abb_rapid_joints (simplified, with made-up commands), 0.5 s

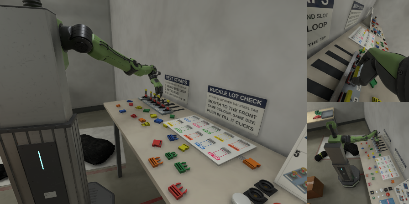R joints 44 45 32 -106 126, 378 -644 101, 2 -5 -100, -97 -25 -1, 24, tips 14 20 124, 14 73 125, 7 45 62, -10 43 56. Torso joints 750. Base. Camera -765 -327 439, 92 -22 -32, -23 -97 1
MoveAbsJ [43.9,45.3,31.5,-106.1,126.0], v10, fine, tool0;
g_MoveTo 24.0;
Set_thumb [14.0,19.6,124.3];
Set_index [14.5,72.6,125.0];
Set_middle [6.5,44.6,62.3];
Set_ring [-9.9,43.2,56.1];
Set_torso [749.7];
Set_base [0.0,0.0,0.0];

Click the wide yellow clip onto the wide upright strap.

MoveAbsJ [44.6,44.9,28.6,-103.2,126.6], v30, fine, tool0;
g_MoveTo 8.8;
Set_thumb [16.2,41.8,119.2];
Set_index [17.6,51.1,119.3];
Set_middle [6.5,44.7,62.3];
Set_ring [-9.8,42.8,56.0];
